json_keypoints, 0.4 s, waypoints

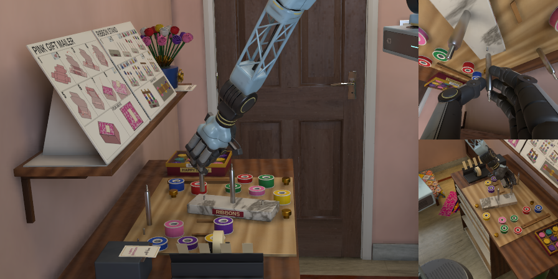R 762 -10 168, 38 -45 -81, 79 61 3, 11, tips 0 -16 176, 30 9 177, 0 18 179, -30 10 177. Camera 799 1703 680, -3 -97 -25, -100 5 -4
{"arm": {"points": [716.3, 44.3, 264.6, 749.5, -19.3, 167.2, 774.1, -0.3, 168.1], "thumb": [0.0, -16.2, 175.9], "index": [30.3, 9.1, 177.0], "middle": [0.0, 18.3, 178.7], "ring": [-30.3, 9.6, 176.6]}}

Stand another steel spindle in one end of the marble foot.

{"arm": {"points": [714.9, 42.5, 258.3, 750.9, -18.5, 160.9, 766.9, -6.5, 161.4], "thumb": [0.0, -13.3, 174.9], "index": [30.3, 10.2, 177.0], "middle": [0.0, 10.3, 176.8], "ring": [-30.3, 9.7, 176.9]}}
